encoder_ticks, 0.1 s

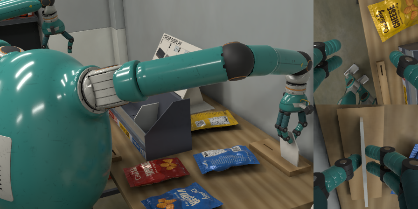R joints 94 87 -102 68 115 -77 -156, 461 -556 67, -6 4 -100, -87 49 7, 3, tips 0 -13 146, 12 7 147, -12 7 147. L joints 97 108 -63 121 -79 94 -5, 378 410 255, 24 14 -96, 73 -68 8, 60, tips 0 39 145, 12 -38 147, -12 -38 147. Torso joints 474. Base. Camera -705 -1018 672, 71 60 -36, 63 -78 -7
3119,3040,886,2822,3352,1172,277,3,0,-13,146,12,7,147,-12,7,147,3147,3274,1329,3423,1150,3114,1990,60,0,39,145,12,-38,147,-12,-38,147,474,0,0,2048

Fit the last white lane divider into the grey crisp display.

3145,3038,851,2820,3365,1174,273,0,0,0,141,12,1,143,-12,-2,143,3146,3273,1328,3423,1149,3113,1990,60,0,39,145,12,-38,147,-12,-38,147,474,0,0,2048
